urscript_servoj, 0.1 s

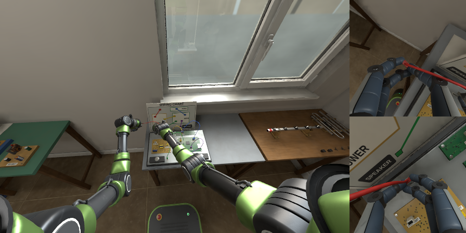R joints -28 33 49 8 -37 139, 693 65 818, 31 -17 -93, -55 -84 -3, 0, tips 0 -10 144, 12 11 146, -12 -5 141. L joints 7 21 81 28 -71 98, 695 274 895, 33 25 -91, 44 -89 -9, 0, tips 0 7 142, 12 -15 148, -12 4 141. Torso joints 664. Base. Camera 111 -4 1668, 67 -5 -74, -7 -100 0
servoj([-0.4831, 0.5690, 0.8635, 0.1459, -0.6390, 2.4229]) # right
rq_move(255) # right
set_thumb([0.000, -0.010, 0.144]) # right
set_index([0.012, 0.011, 0.146]) # right
set_middle([-0.012, -0.005, 0.141]) # right
servoj([0.1150, 0.3652, 1.4213, 0.4828, -1.2478, 1.7109]) # left
rq_move(255) # left
set_thumb([0.000, 0.007, 0.142]) # left
set_index([0.012, -0.015, 0.148]) # left
set_middle([-0.012, 0.004, 0.141]) # left
set_torso([0.664])
set_base([0.000, 0.000, 0.0000])

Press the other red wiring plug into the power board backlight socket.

servoj([-0.4655, 0.5408, 0.8821, 0.2274, -0.6047, 2.3708]) # right
set_thumb([0.000, 0.012, 0.133]) # right
set_index([0.012, -0.022, 0.126]) # right
set_middle([-0.012, -0.015, 0.134]) # right
servoj([0.1146, 0.3671, 1.4193, 0.4824, -1.2482, 1.7115]) # left
set_thumb([0.000, -0.017, 0.128]) # left
set_index([0.012, 0.014, 0.134]) # left
set_middle([-0.012, 0.015, 0.134]) # left
set_base([0.000, 0.000, 0.0001])
